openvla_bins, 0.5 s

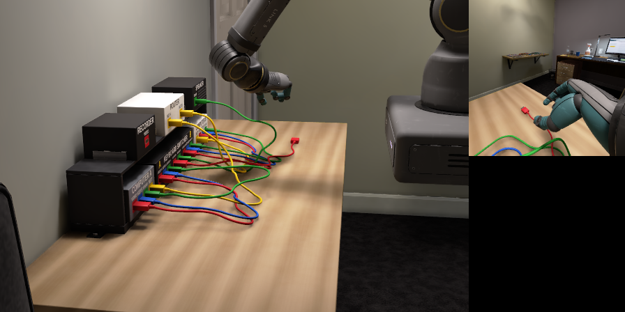R 84 -125 1421, -4 47 88, 98 -17 14, 16, tips 12 20 104, 12 60 105, 6 37 62. Base. Camera 1165, -1 -96 -28

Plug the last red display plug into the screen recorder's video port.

161 138 174 130 181 164 50 128 128 128 128 128 128 128 128 128 128 128 128
